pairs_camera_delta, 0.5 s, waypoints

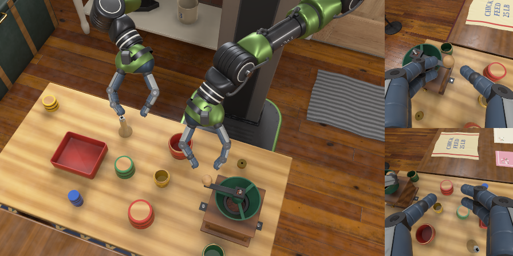R -143 -44 860, -7 100 7, -100 -7 1, 38, tips 0 -28 145, 12 27 147, -12 27 147. L 32 79 843, 4 99 16, -99 2 13, 35, tips 0 27 145, 12 -25 146, -12 -25 146. Base. Camera 990, 3 -51 -86

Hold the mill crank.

R: position x=+0 y=+0 z=+0 rotation rx=+0.0 ry=-0.1 rz=+0.0 grip=+1 thumb thumb_x=+0 thumb_y=+0 thumb_z=+0 index index_x=+0 index_y=+0 index_z=-1 middle middle_x=+0 middle_y=+0 middle_z=-1 | L: position x=+2 y=+38 z=+12 rotation rx=+0.3 ry=-0.6 rz=+0.7 grip=-13 thumb thumb_x=+0 thumb_y=-7 thumb_z=+0 index index_x=+0 index_y=+7 index_z=+0 middle middle_x=+0 middle_y=+7 middle_z=+0 | base forward=+0 left=+0 turn_left=+0.0
